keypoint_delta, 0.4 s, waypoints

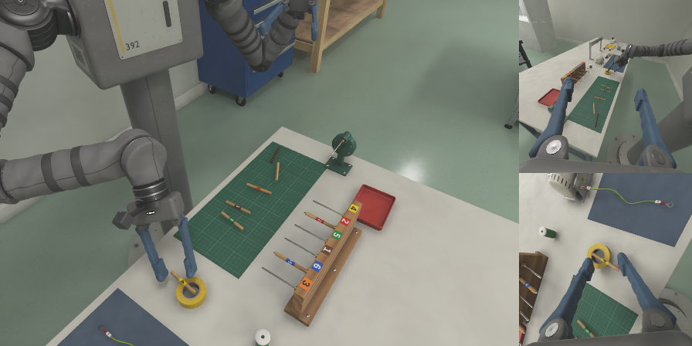R -160 641 369, 23 84 -48, -96 28 3, 49. L 84 358 908, -28 26 -92, -95 5 30, 124. Camera 697, 1 70 72, 100 -2 0

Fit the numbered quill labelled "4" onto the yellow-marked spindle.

R467523523532461491568447445 L500500500
